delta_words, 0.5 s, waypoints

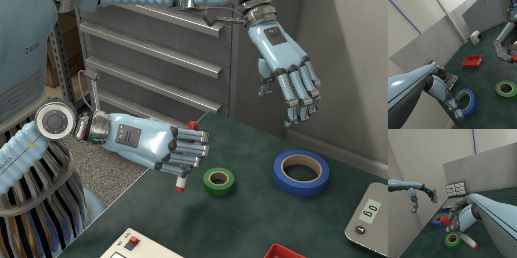R -16 618 719, 46 61 64, 85 -10 -52, 15, tips 16 73 126, 25 104 128, 7 105 128, -11 101 123, -28 101 106. L 157 597 792, 1 100 -2, -44 2 90, 86, tips 16 -38 127, 25 -140 127, 6 -140 128, -11 -141 123, -27 -144 106. Camera 747, -1 64 77, 100 1 0

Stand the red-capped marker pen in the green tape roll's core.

R right 36 up 13 away 3 tipaway 17 cw 5 tipright 10 close 15t501508497i499493499m500496499r500500500l500500500 L close 1t500501500i500500500m500500500r500500500l500501500
